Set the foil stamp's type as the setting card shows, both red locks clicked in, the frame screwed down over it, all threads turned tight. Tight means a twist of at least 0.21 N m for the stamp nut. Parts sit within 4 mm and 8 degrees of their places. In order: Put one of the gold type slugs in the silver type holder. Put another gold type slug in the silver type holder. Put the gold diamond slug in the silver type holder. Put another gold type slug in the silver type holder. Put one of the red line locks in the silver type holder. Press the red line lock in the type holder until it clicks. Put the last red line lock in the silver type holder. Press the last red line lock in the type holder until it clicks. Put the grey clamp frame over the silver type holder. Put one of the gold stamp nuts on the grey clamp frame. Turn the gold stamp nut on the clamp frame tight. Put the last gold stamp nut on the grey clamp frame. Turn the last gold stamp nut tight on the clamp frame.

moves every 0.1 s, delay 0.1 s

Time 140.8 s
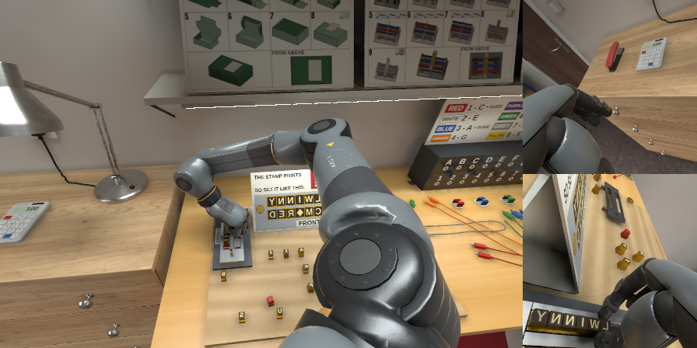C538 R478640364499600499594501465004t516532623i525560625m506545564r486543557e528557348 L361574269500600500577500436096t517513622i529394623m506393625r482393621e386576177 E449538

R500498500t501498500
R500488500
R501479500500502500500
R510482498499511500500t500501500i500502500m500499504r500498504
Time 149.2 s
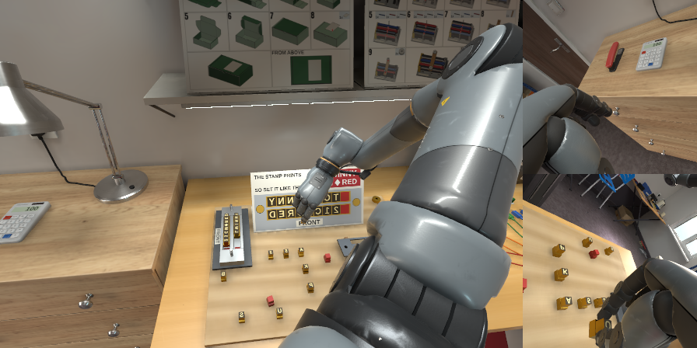C538 R525623366477597508447494415000t516535624i524557625m506545563r486543556e566519324 L361574269500600500577500436096t517513622i529394623m506393625r482393621e386576177 E449538

R462501497499459499500
R462501497500459499500
R461501497500459500500e475551525
R459501496500459500500e464542524
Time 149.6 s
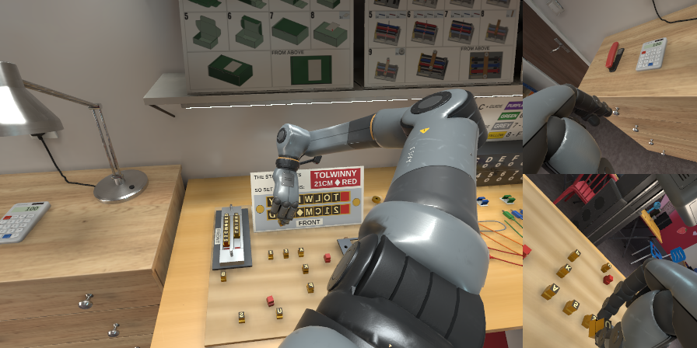C538 R509624364478597492506493400000t516535624i524557625m506545563r486543556e564542334 L361574269500600500577500436096t517513622i529394623m506393625r482393621e386576177 E449538

R458502495500459499500
R459504494500458499500
R459505494500458500500e449514516 L500500499
R460507494500459500500e446497514
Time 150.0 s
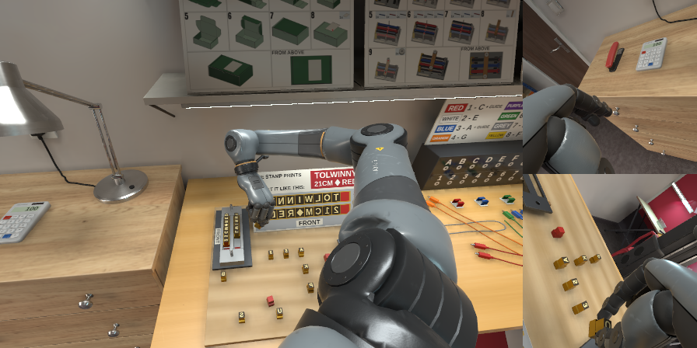C538 R492626361487597480563492423000t516535624i524557625m506545563r486543556e548558343 L361574269500600500577500436096t517513622i529394623m506393625r482393621e386576177 E449538

R468508495500464500500e455491509
R479510497500473500500e467491505
R490516498500485500500e480495502
R497521499501494500500e486498501
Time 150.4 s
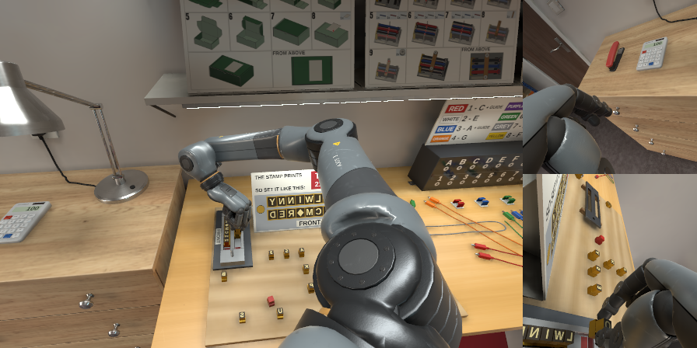C538 R479630360499597476593492465000t516535624i524557625m506545563r486543556e529556348 L362574269500600500577500436096t517513622i529394623m506393625r482393621e386576177 E449538

R500517500
hold
L500500500
R500499499
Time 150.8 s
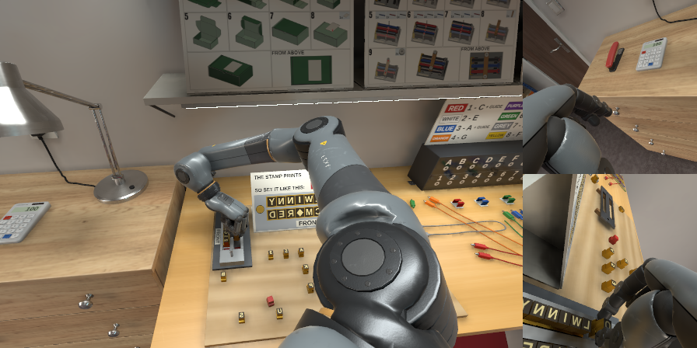C538 R478636359501597476595492470000t516535624i524557625m506545563r486543556e525556348 L361574269500600500577500436096t517513622i529394623m506393625r482393621e386576177 E449538

hold
hold
hold
hold
R500499499
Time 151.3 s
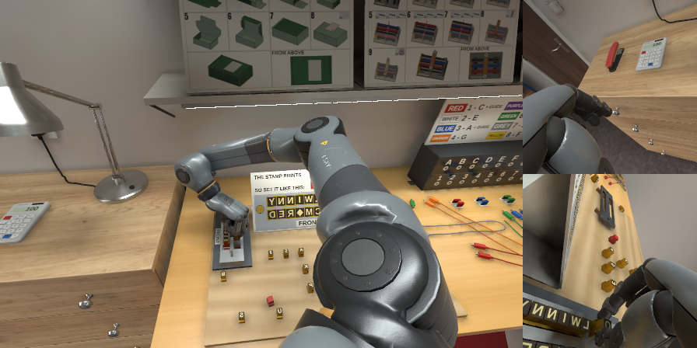C538 R478636359500597476595492470000t516535624i524557625m506545563r486543556e525556348 L361574269500600500577500436096t517513622i529394623m506393625r482393621e386576177 E449538

hold
hold
R500501502500501500500
R501502504
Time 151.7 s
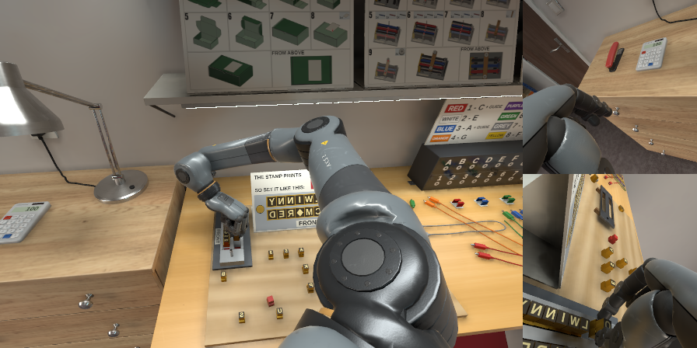C538 R478636359500597476595492470000t516535624i524557625m506545563r486543556e525556348 L361574269500600500577500436096t517513622i529394623m506393625r482393621e386576177 E449538

R501505503500501500500
R500506500
R500506499
R500506500
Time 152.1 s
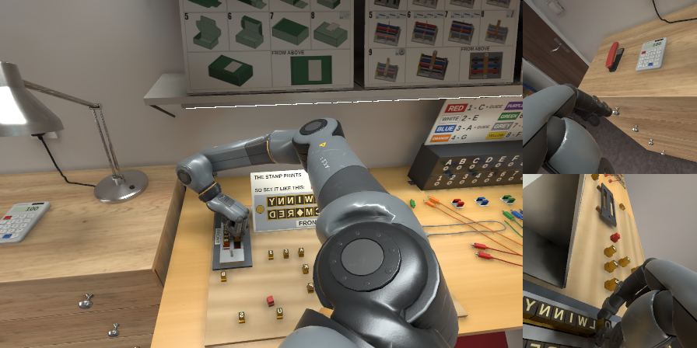C538 R478638360500597476595492469000t516535624i524557625m506545563r486543556e524557348 L361574269500600500577500436096t517513622i529394623m506393625r482393621e386576177 E449538

R500504501
R500502502
hold
hold
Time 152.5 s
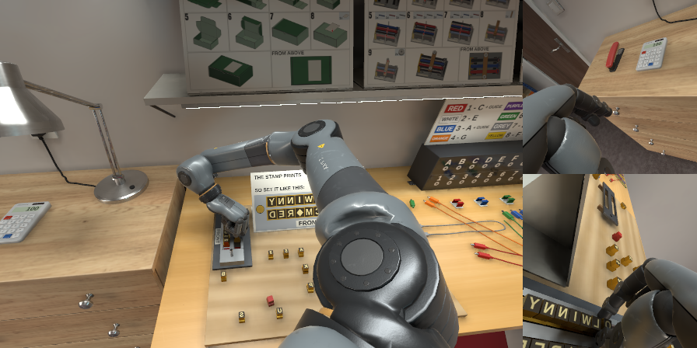C538 R478640361500597476595492469000t516535624i524558625m506545563r486543556e524557348 L361574269500600500577500436096t517513622i529394623m506393625r482393621e386576177 E449538

hold
Rt503507498i499493497
Rt500499500i500499500
Ri500501500
Rt500498500i500501500
R500502501t500498500i500502500
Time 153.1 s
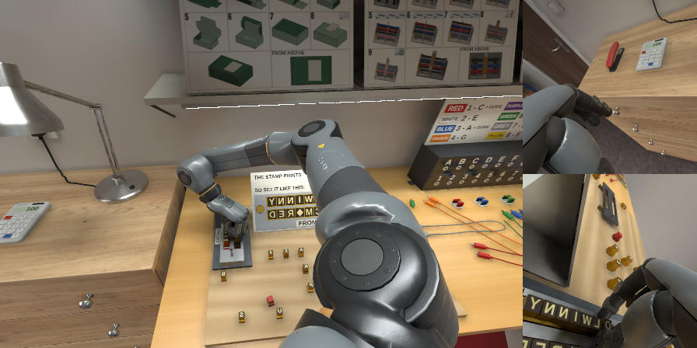C538 R478639361500597476595492469001t515534624i525559625m506545563r486543556e524557348 L361574269500600500577500436096t517513622i529394623m506393625r482393621e386576177 E449538

Rt500497500i500503500
Rt501495500i500505500m500499504r500499504
Rt502495500m500498507r500497506
Rt503495501m500499508r500498507
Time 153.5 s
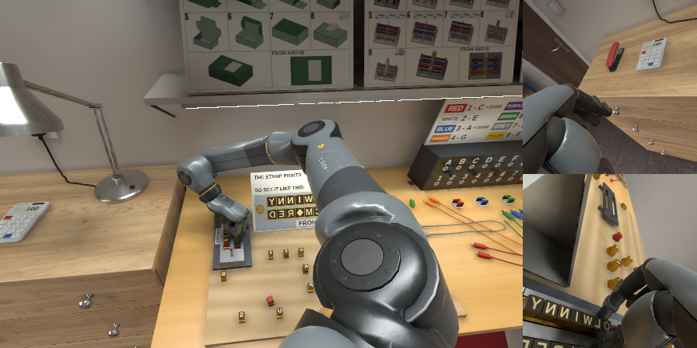C538 R478640361500597476595492469003t515533623i525561625m506545564r486543557e524557348 L361574269500600500577500436096t517513622i529394623m506393625r482393621e386576177 E449538

R500501500t503495501i500501500m500500507r500499506
R500495500t503495501i500499500m500500505r500500504
R500484500t502495501m500500503r500500503
R506478501500499500500
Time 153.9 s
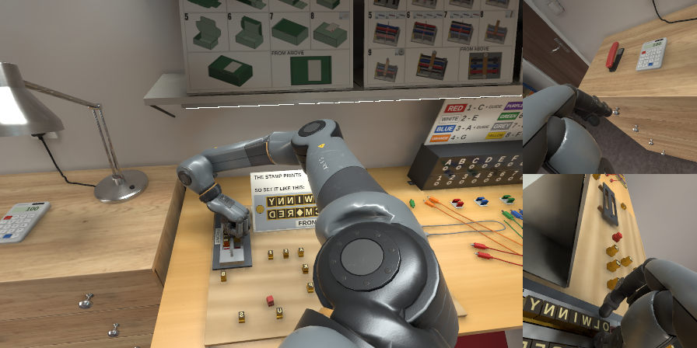C538 R478639361500597477595492469007t518530623i525564625m506544573r487540565e524557348 L361574269500600500577500436096t517513622i529394623m506393625r482393621e386576177 E449538

R517480501501497500500t499501500
R531484501501495500500t499502500
R545488502502494500500t499503500
R553492504502493500500
